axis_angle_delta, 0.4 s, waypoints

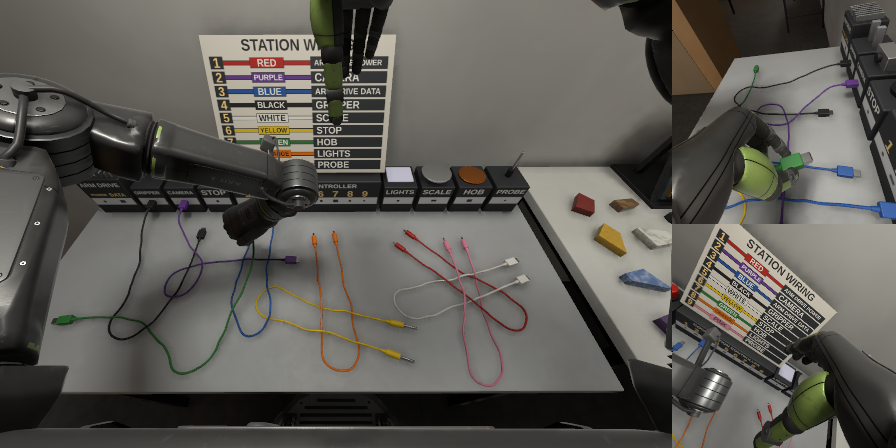R 427 -1 1265, 0 0 -100, 100 0 0, 96, tips 15 -12 123, 21 106 124, 4 106 125, -13 107 122, -28 104 102. L 467 194 943, 40 16 -90, 40 -92 1, 5, tips 15 -33 124, 16 -60 125, 6 -45 62, -10 -42 56, -22 -42 51. Base. Head 0 51. Camera 100 -2 1413, 62 0 -78, 0 -100 0

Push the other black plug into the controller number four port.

right position: 0.0 0.3 0.0; rotation: -0.96 -0.22 -0.15 0.1
left position: 4.2 7.0 -3.2; rotation: -0.07 -0.01 -1.00 8.5; gripper: 0.0; thumb: 0.2 -2.0 -0.7; index: 0.3 2.0 -0.8; middle: 0.0 0.0 0.0; ring: 0.0 0.0 0.0; little: 0.0 0.0 0.0
base: 0.0 0.0 -0.1
head: 0.2 0.0
